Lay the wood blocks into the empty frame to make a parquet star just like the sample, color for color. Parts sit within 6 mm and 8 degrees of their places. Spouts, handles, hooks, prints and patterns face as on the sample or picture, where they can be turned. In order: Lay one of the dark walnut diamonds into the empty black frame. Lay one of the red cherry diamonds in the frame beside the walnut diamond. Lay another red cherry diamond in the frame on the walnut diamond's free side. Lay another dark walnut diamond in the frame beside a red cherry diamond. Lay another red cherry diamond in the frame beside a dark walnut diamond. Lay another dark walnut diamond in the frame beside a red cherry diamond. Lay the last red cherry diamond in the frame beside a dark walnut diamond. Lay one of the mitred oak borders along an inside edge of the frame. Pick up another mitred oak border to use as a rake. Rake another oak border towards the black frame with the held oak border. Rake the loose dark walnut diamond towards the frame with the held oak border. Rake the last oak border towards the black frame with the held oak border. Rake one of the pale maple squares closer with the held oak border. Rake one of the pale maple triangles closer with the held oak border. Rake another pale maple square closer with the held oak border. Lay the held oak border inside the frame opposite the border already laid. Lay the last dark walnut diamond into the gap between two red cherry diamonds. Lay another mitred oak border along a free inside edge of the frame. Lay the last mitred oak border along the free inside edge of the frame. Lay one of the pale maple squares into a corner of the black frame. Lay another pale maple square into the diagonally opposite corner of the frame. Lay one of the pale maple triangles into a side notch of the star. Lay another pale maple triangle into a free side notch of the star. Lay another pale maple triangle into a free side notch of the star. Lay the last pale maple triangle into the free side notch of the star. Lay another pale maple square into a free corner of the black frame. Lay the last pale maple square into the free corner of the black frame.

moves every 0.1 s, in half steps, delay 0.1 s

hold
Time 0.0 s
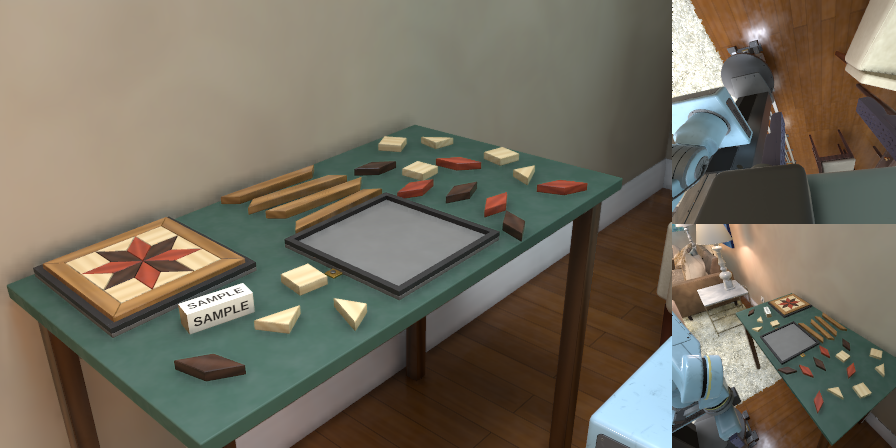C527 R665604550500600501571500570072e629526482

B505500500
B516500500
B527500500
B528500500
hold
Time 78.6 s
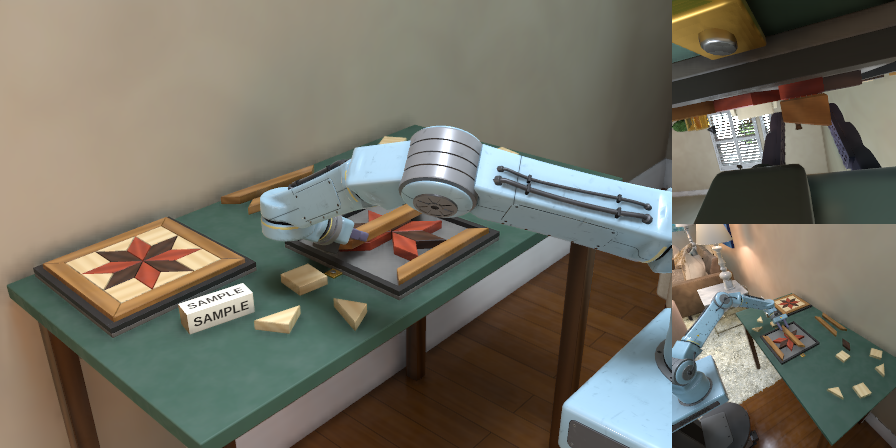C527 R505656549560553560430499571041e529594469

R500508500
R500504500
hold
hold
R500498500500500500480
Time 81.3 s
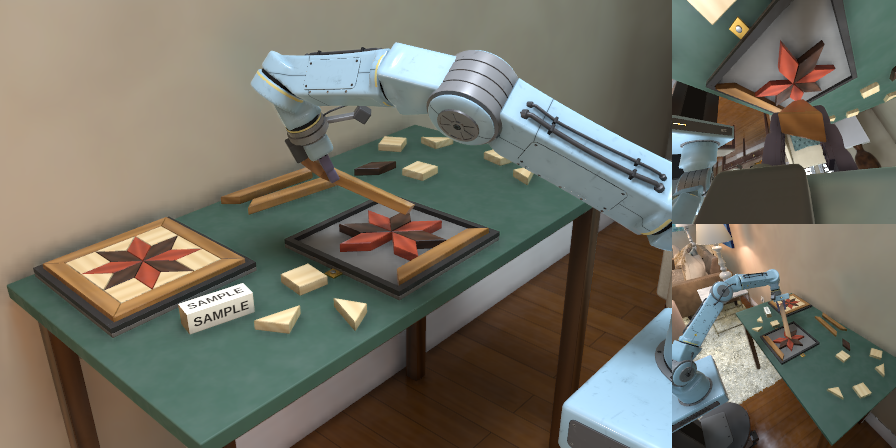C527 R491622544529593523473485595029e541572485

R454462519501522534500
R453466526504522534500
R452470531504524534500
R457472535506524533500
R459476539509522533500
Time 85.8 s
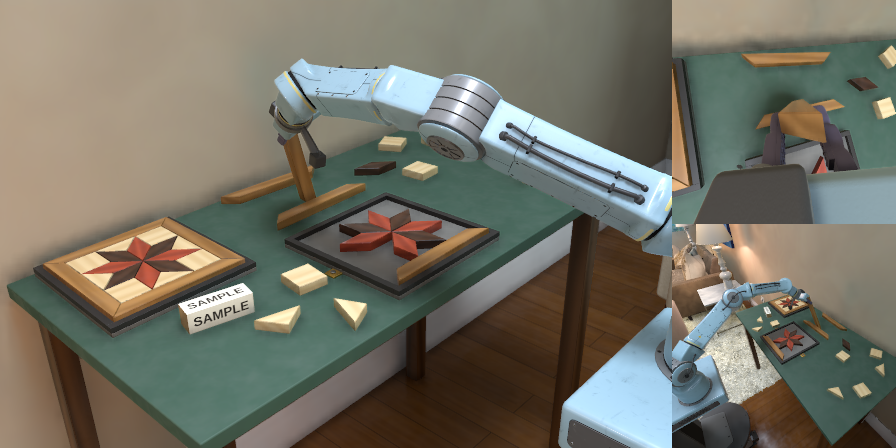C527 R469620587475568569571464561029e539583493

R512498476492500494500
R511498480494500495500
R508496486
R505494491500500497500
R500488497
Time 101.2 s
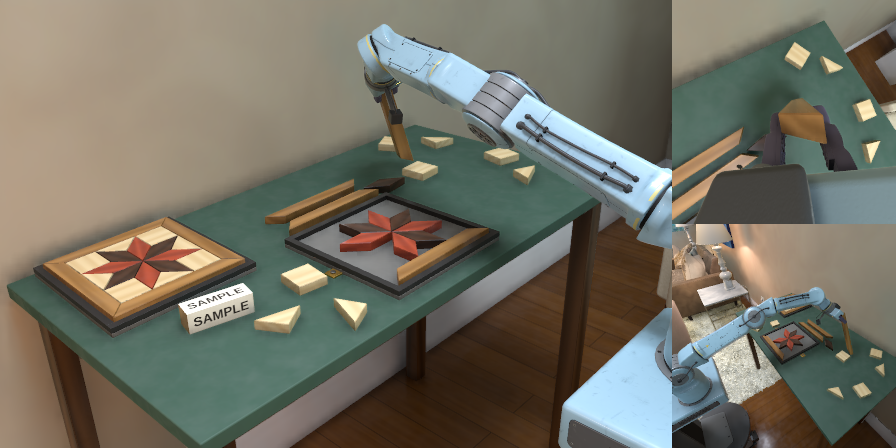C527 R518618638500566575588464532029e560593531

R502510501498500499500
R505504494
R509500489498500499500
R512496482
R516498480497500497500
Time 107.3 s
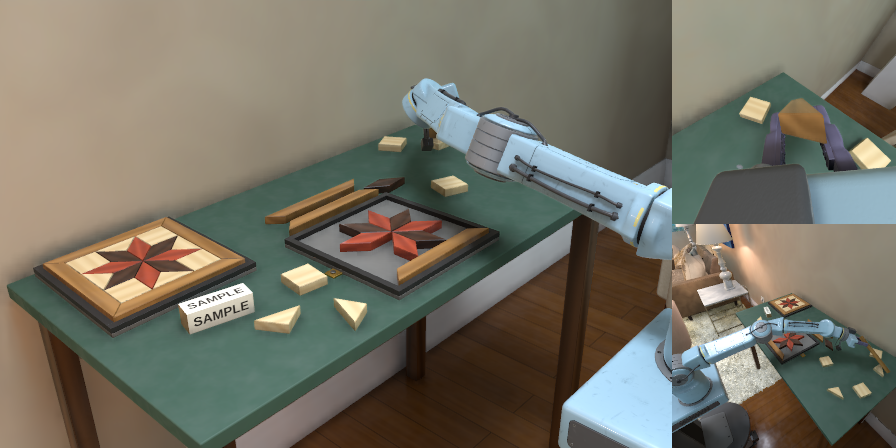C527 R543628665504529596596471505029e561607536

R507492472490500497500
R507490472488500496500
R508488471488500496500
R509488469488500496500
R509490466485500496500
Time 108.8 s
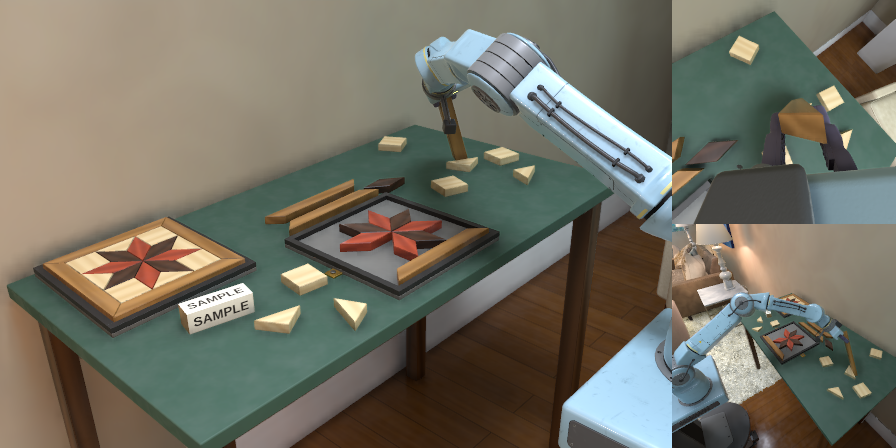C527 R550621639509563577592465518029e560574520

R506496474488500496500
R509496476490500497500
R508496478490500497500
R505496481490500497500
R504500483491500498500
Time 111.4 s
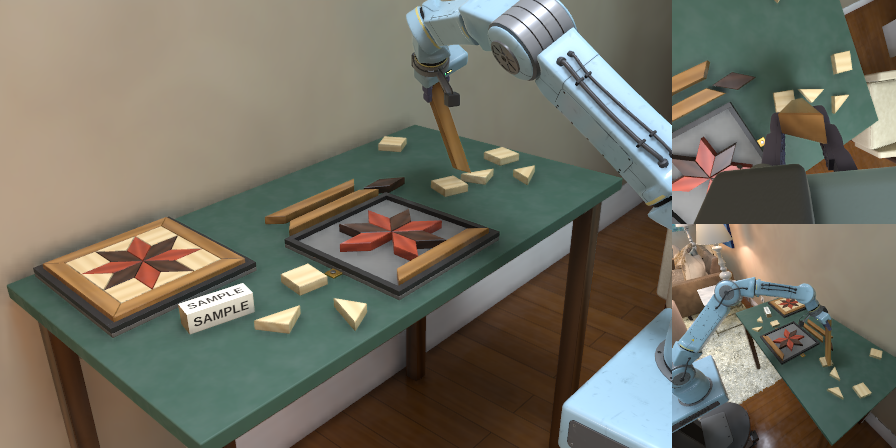C527 R540611613504585553581466548029e565558509

R463500434479476491500
R464508433480476489500
R467512432480476486500
R471514431480476486500e488494477
R473514432481476485500
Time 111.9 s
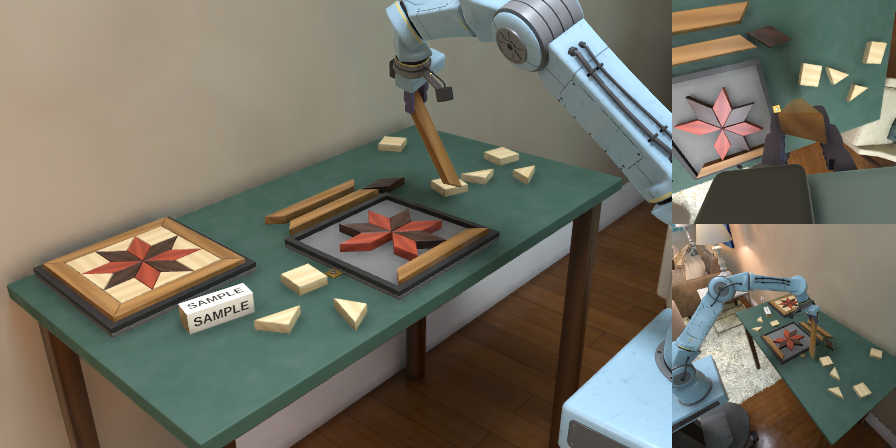C527 R530613595503593536564470571029e564555503

R477510433483476483500
R479508434481474482500
R483508435482474481500
R485508436484472479500
R488510439484472479500
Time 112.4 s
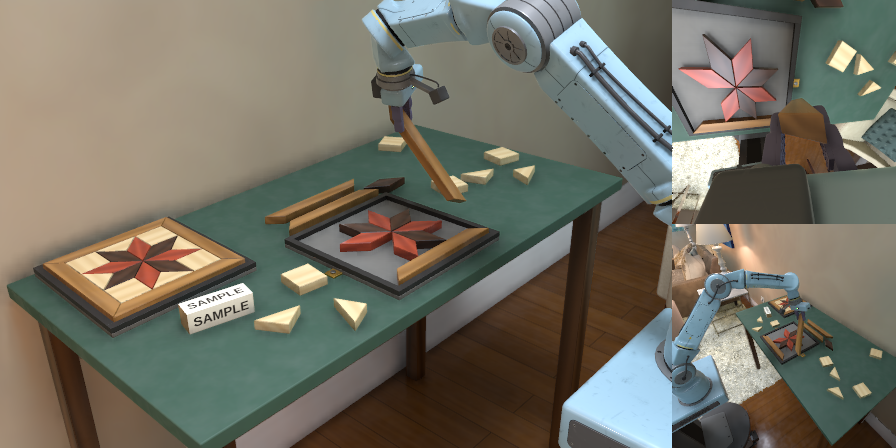C527 R524615578511597522543475587029e562554499

R491514441485472477500
R491522444487472474500
R491526447489470473500
R495530452490470474500
R495532458491470472500
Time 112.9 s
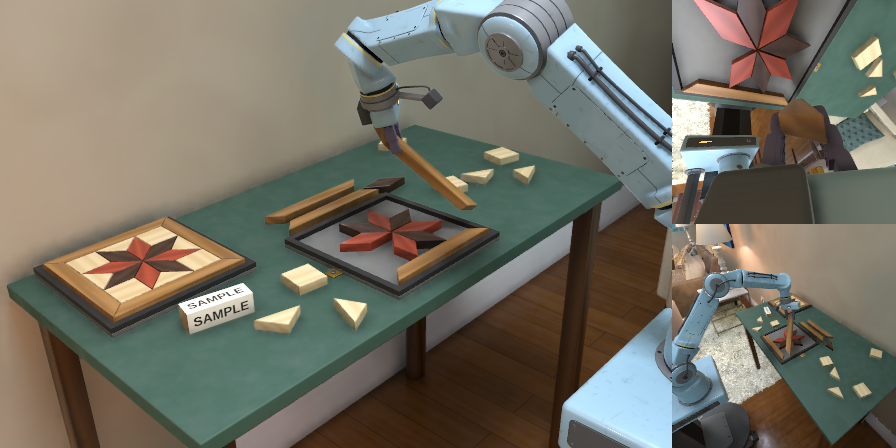C527 R521620562528595515512481598029e558555493

R493536464494470469500
R491540467495470471500
R490540471497468469500
R488540477499468469500
R483546483502470468500
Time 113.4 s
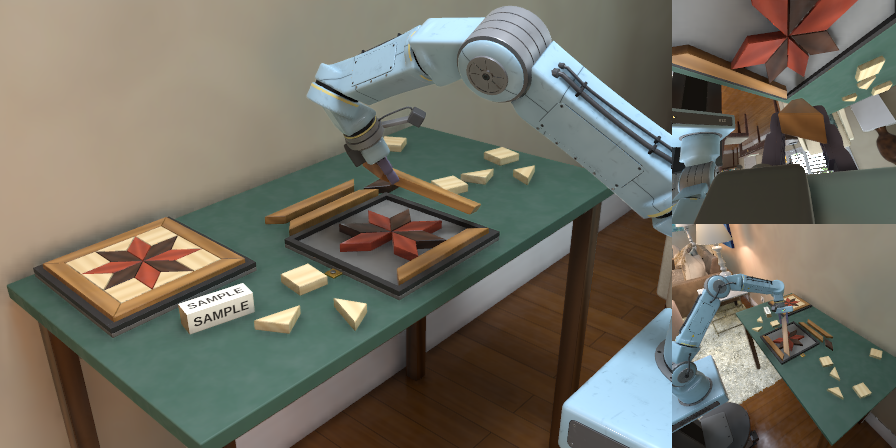C527 R520630552548585521479489597029e550561487

R482546488504470470500
R478546492507470472500
R473544496509470473500
R466546498510468472500
R463542498511470473500
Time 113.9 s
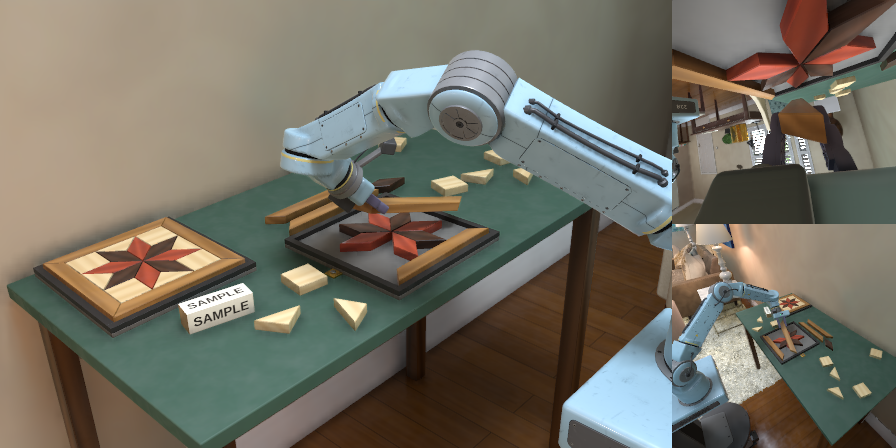C527 R513644549562566543447496584029e537578480

R466534498509476479500
R472526500508482483500
R482516503506488489500
R487510500505492494500
hold
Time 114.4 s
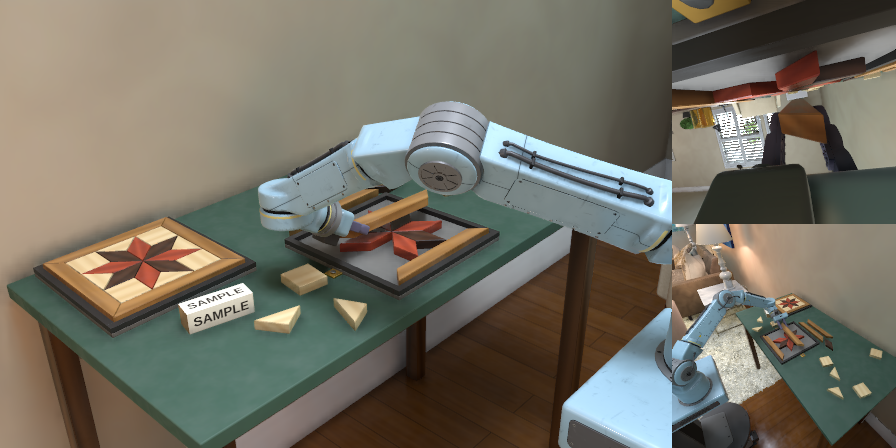C527 R505652549562552558431500573029e532589476

hold
R502500501500500500500
R500500500
hold
R501506498
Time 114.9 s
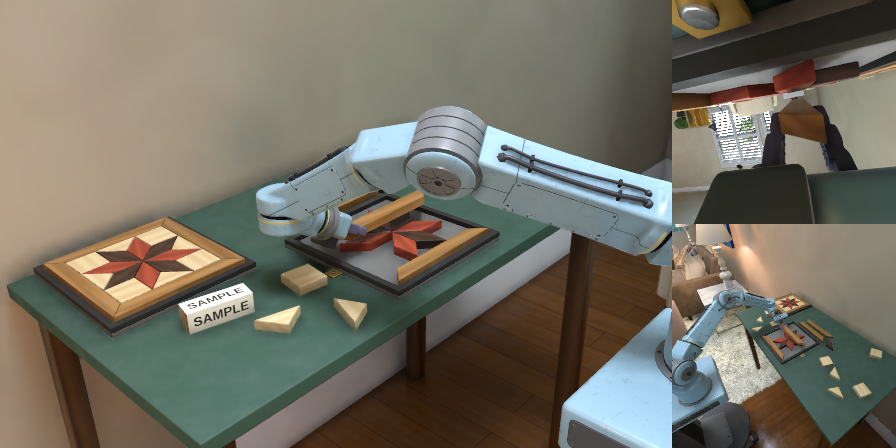C527 R504652549562552559431500572029e531589476

R503512500
R502516501
R500516500
R500514500
R500510500
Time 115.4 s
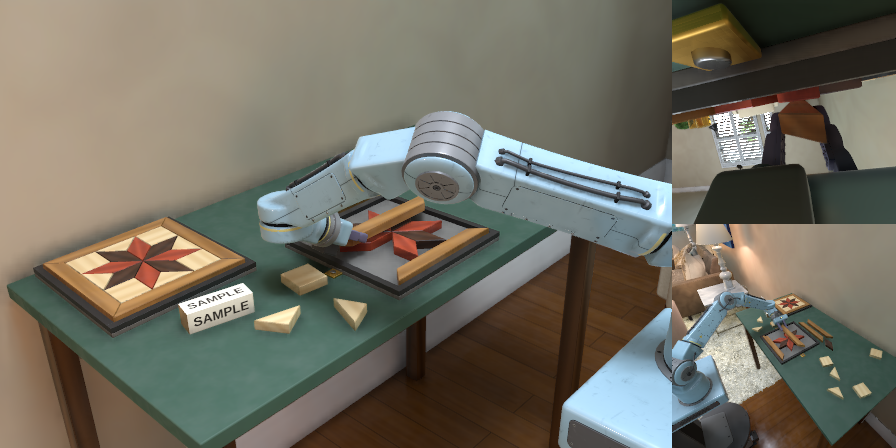C527 R505656549562552559431500572029e531591476

hold
hold
hold
R500490500
R501480498499500502500
R505474494497508507500
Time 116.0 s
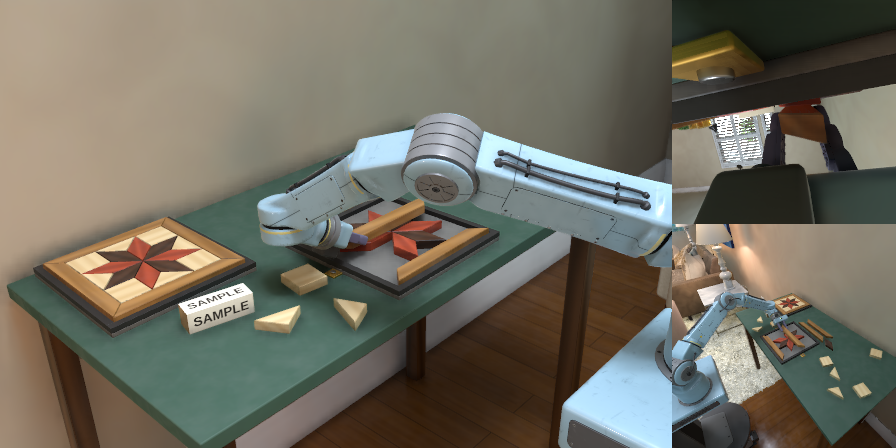C527 R505655549562552559431500572029e531590476

R509468489493516515500
R511458486490522522500
R511446483487528528500e527442511
R505442484489530530500
R498440486492530532500
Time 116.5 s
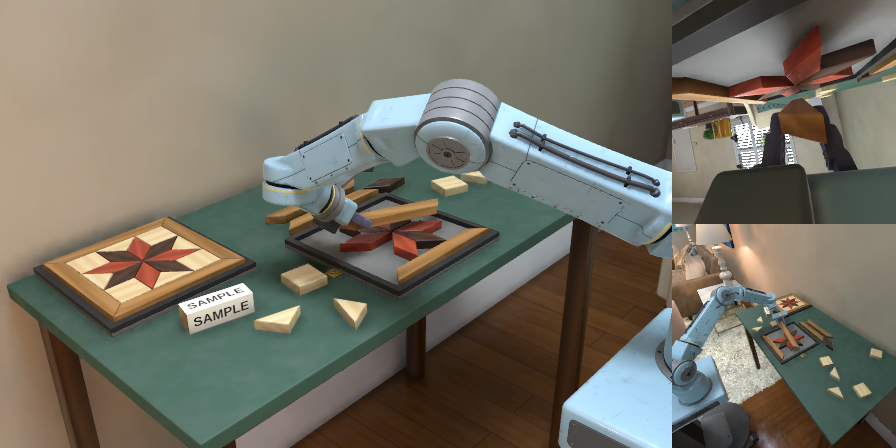C527 R507644546559569542446495584029e537577479

R495442491494530533500
R491444495496530533500
R486448502496530533500
R483448505498530534500
R482446513502530532500
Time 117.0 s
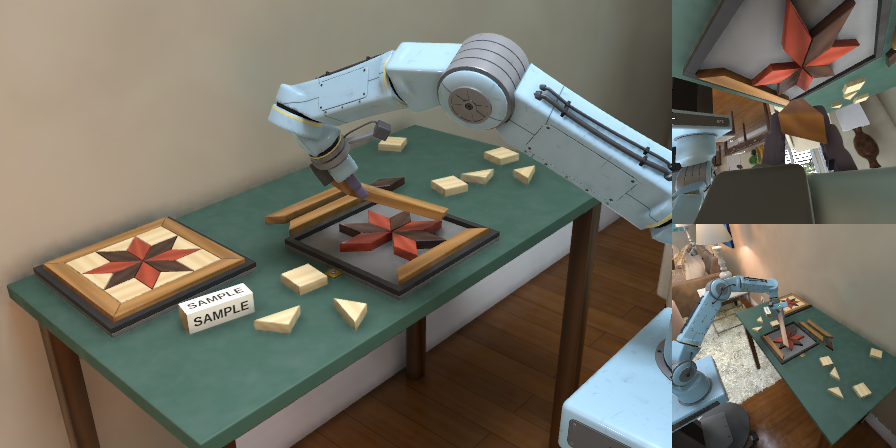C527 R505631544545586525472487595029e544567483

R481446518503528531500
R477450525505528532500
R476458532509530533500
R477464538509530533500
R481468546510530532500
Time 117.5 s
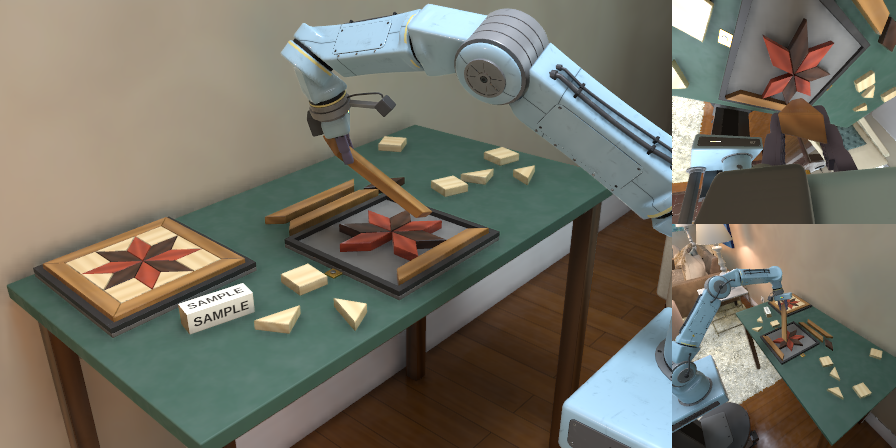C527 R499616551519596519509479597029e551560489

R483472553513528531500
R483476556515528530500
R488480560516528528500
R493486563519526528500
R497492567519526528500
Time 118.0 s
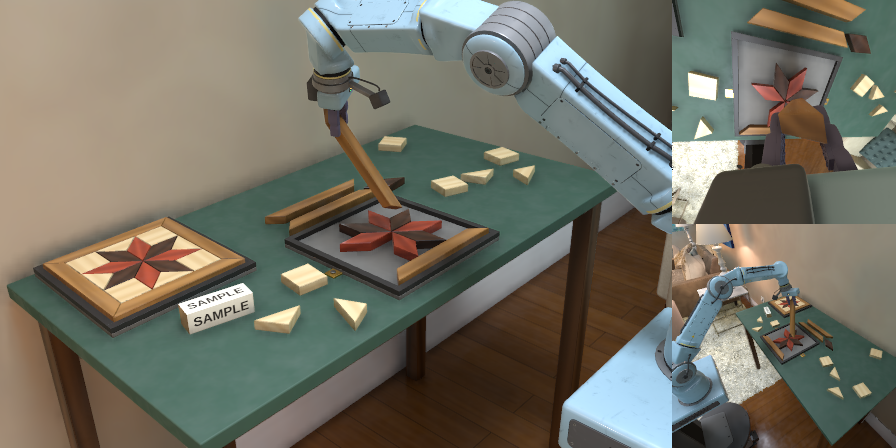C527 R495610564500596528539474589029e554560494

R500496570518526525500
R504500575520526524500
R507500575521524522500
R515500574521522522500
R518500576522522520500e497514510
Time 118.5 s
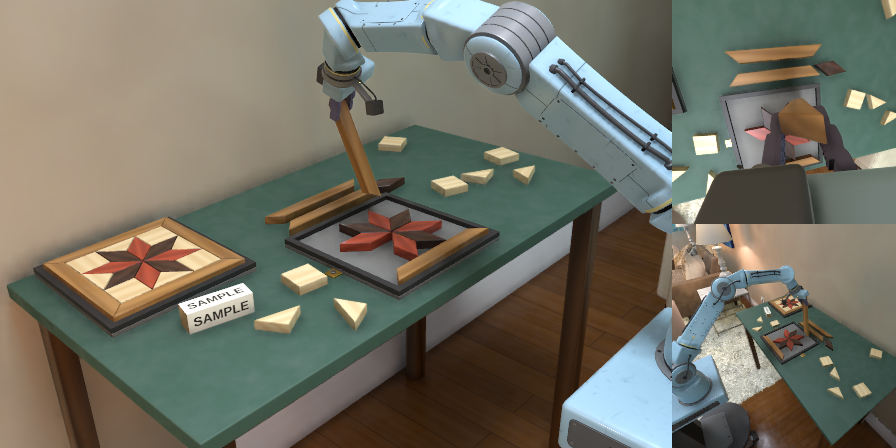C527 R495608586486586548567472569029e555561499

R522502577523522519500e493518512
R522504577523522519500e493520515
R528506577522522518500
R531506576522520518500
R532508575523518516500
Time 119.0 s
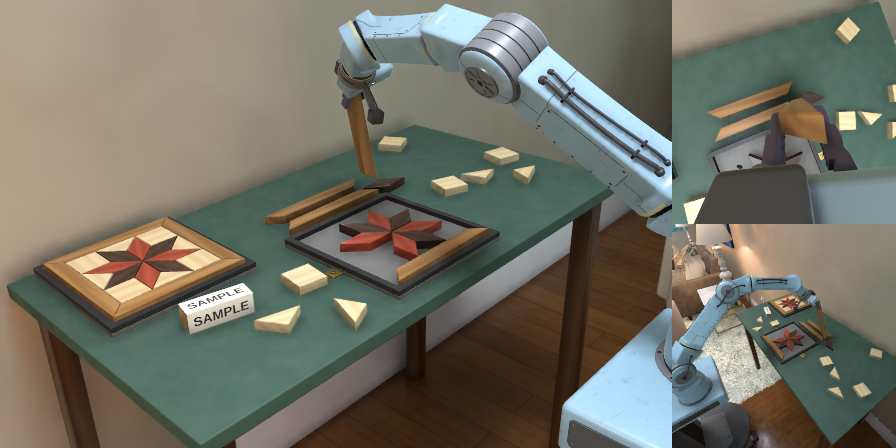C527 R501609605483573567583474550029e554566502

R537506576523518516500
R539508575523518516500
R541508577524516514500
R541510577524514514500
R542510575523512516500
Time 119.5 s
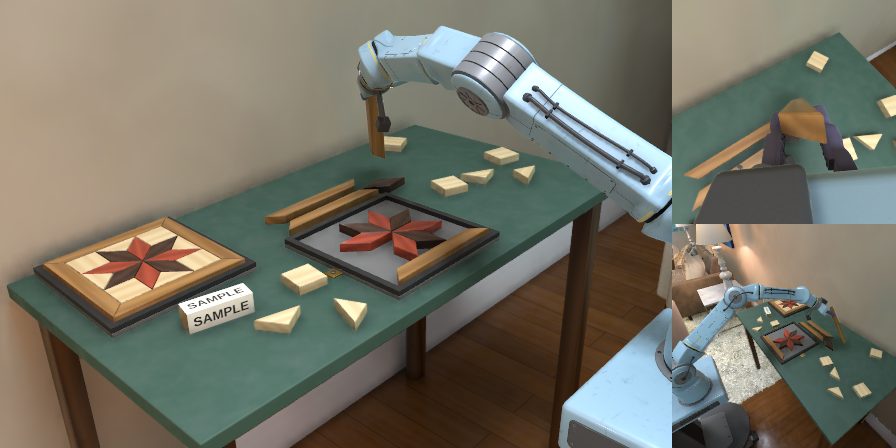C527 R511611626486554583593479530029e552575510

R542512575523510516500
R542514575523508516500
R540518578523504519500
R538520577522502520500
R535526577519498521500
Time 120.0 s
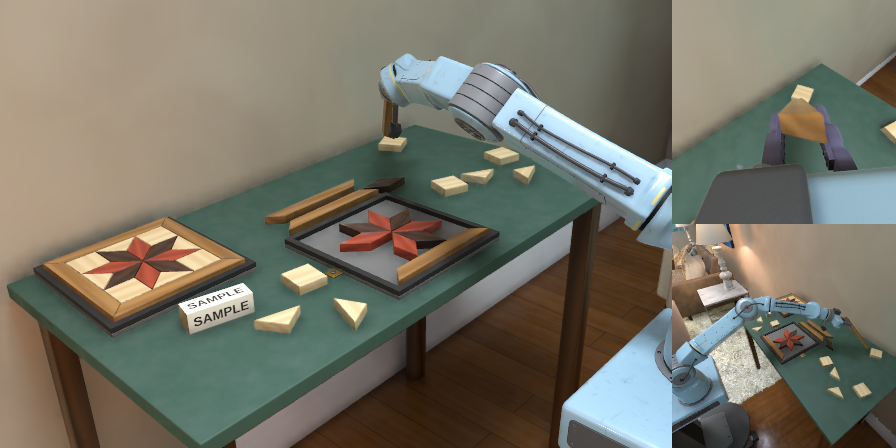C527 R523615647486532594598489518029e554588522

R528530574518492519500
R521528566515490520500
R513524551510488516500
R506514531507490511500
R505508517505494507500
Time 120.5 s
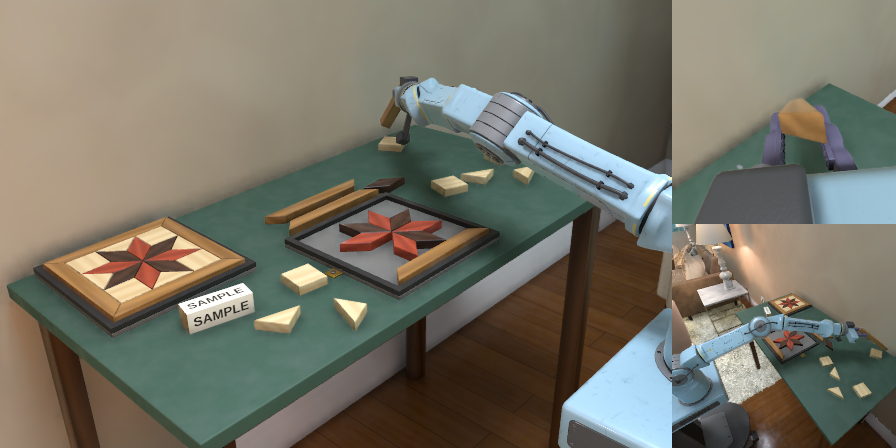C527 R529622666475515596597504524029e566604539

R499504507
hold
hold
hold
R497504500498502499500
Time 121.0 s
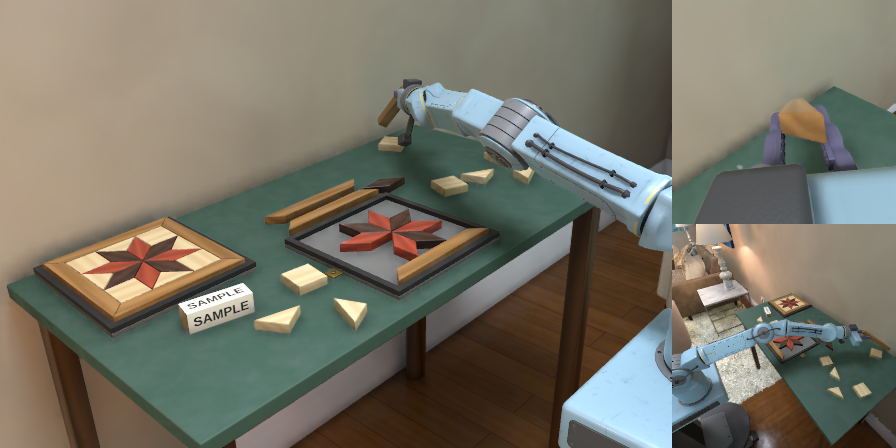C527 R530623668472512595596506527029e570608543

R490508500498504496500
R488512498500504497500
R493516499501504498500
R497518500
R498522499
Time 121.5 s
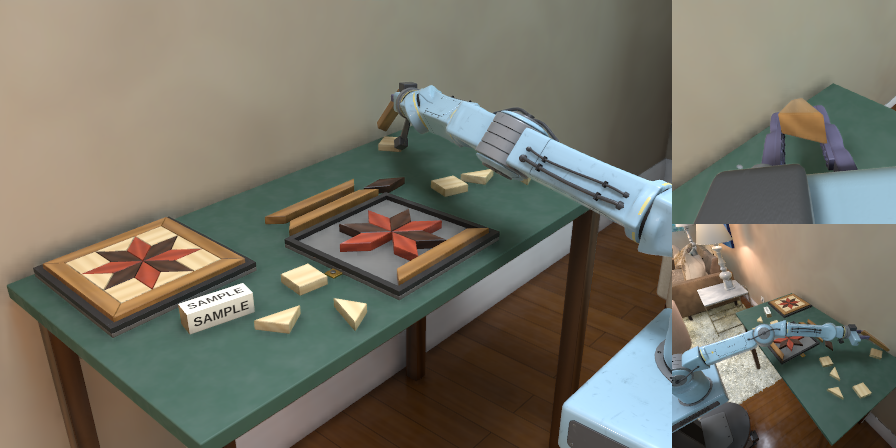C527 R528626668476514596597504524029e568613542

R501516498
R498510499498500499500
R498504493498502496500
R496498486499506494500
R492496478498508493500
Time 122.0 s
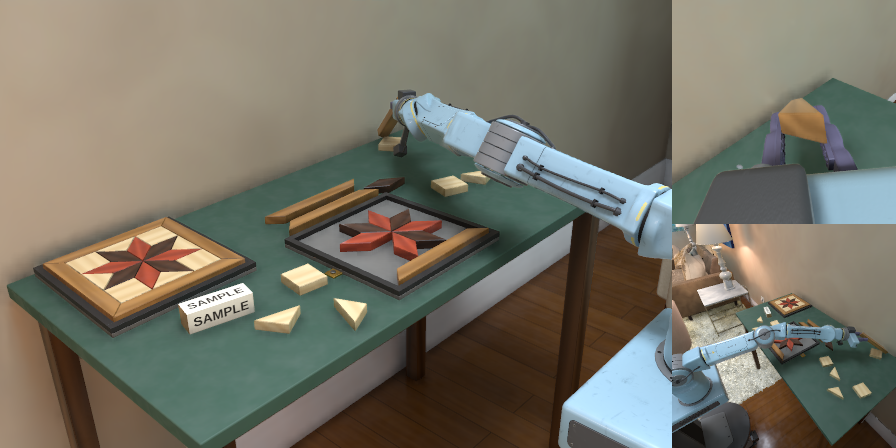C527 R528630667477515596597503523029e566615541

R490496477496510492500
R490492474496510489500
R490494471496512489500
R490494468494514488500
R488496467496514486500
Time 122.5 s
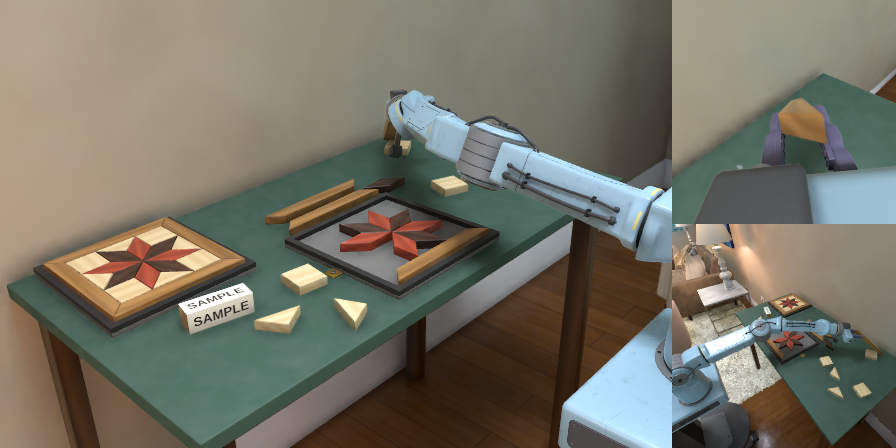C527 R525628661487520597599495514029e557614533

R488498467495514483500
R488498467494512485500
R498490470489508488500
R507482472483506492500
R510480475481504492500
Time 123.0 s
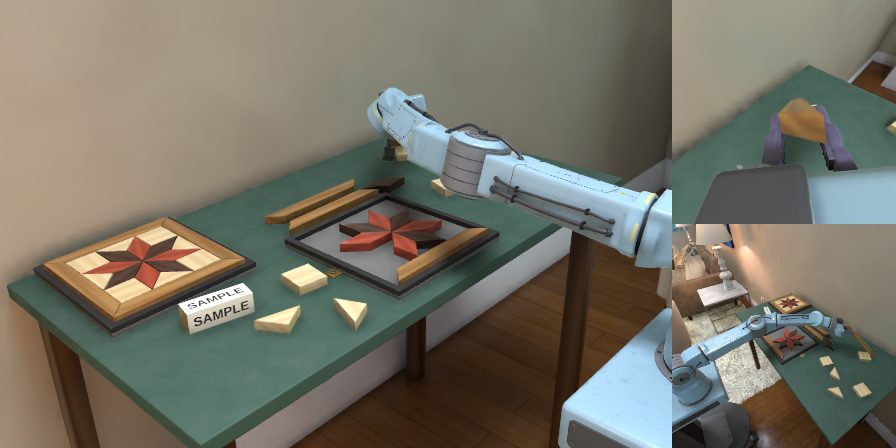C527 R523627652501527596598483504029e550613526

R509484476481502492500
R510484475479500494500
R507484475479500494500
R508486478481502492500
R508488481482502493500
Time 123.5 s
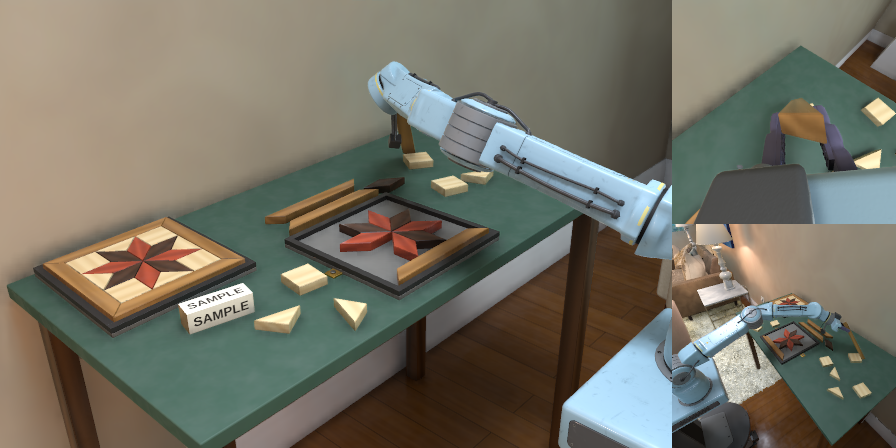C527 R525623645505545589597477506029e550599522

R509488482482502493500
R509490482483502492500
R507494485485500493500
R507494485487500494500
R506496487488502496500
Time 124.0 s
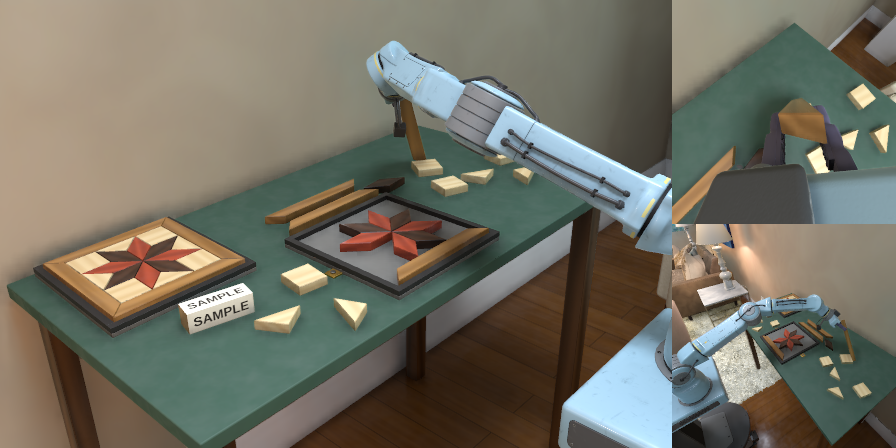C527 R528620640510560580596472509029e553593523

R504496488488502496500
R504498488491500495500
R505496491493500497500
R501492496
R500488503
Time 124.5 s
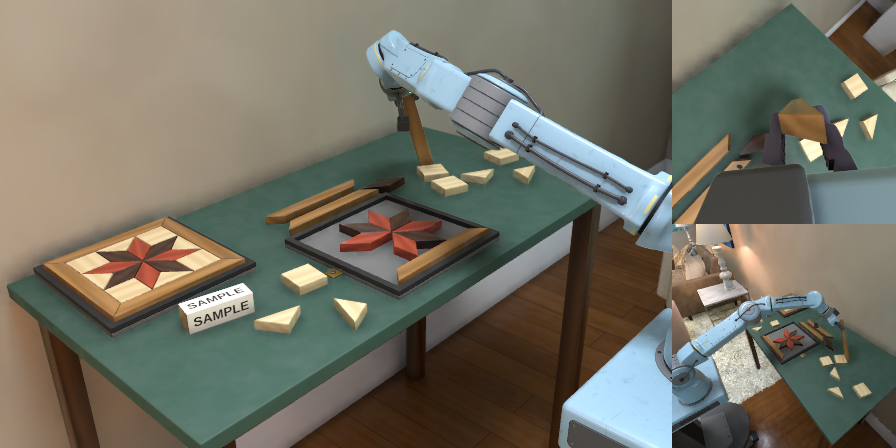C527 R529619636513566574595469510029e554591524

R500480503
R499472502
R499474502
R499482502
hold
